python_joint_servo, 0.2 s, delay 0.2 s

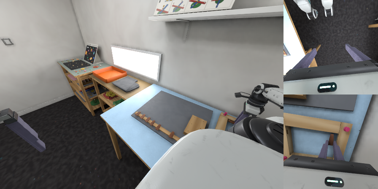R joints 100 123 -110 50 -87 78 -74, -27 -796 841, 0 0 -100, 3 -100 0, 21. L joints 110 31 -88 99 -71 99 -110, 426 113 1087, 0 0 -100, 0 100 0, 128. Torso joints 369. Base. Head -45 35. Camera 132 -62 1356, 58 -58 -57, -71 -71 0
right.servo_j([1.742, 2.145, -1.912, 0.879, -1.515, 1.363, -1.292])
right.gripper.move(0.021)
left.servo_j([1.925, 0.543, -1.530, 1.735, -1.233, 1.736, -1.915])
left.gripper.move(0.128)
torso.move(0.369)
base.move(0.000, 0.000, 0.000)
head.move(-0.784, 0.611)

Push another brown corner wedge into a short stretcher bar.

right.servo_j([1.785, 2.135, -1.978, 0.859, -1.509, 1.328, -1.292])
right.gripper.move(0.018)
head.move(-0.783, 0.611)
